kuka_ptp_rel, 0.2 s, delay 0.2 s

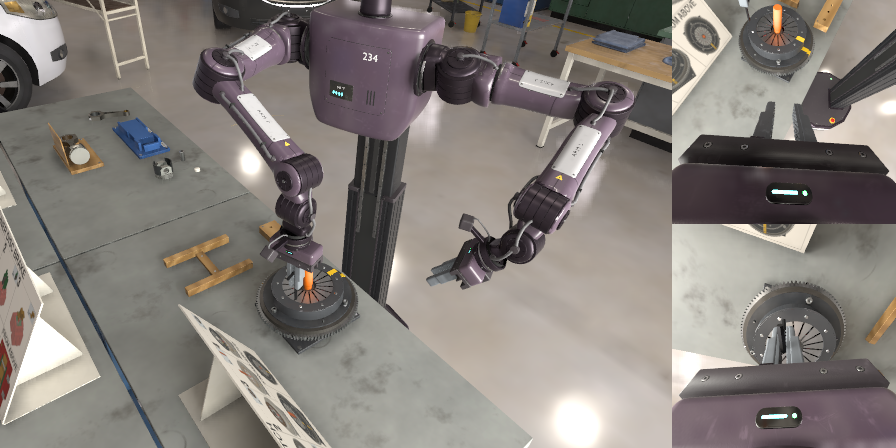R joints 91 0 -115 77 -65 6 -9, 467 41 182, 0 0 -100, -5 -100 0, 6. L joints 60 92 -81 106 -58 36 16, 359 327 252, 0 -67 -74, -100 0 0, 24. Torso joints 886. Base. Camera 1138 446 951, -72 -34 -61, -46 89 5

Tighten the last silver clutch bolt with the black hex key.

R: PTP_REL {A1 2.32, A2 -3.98, A3 -2.94, A4 0.45, A5 3.14, A6 2.60, A7 -17.62}
R: GRIP(0.3)
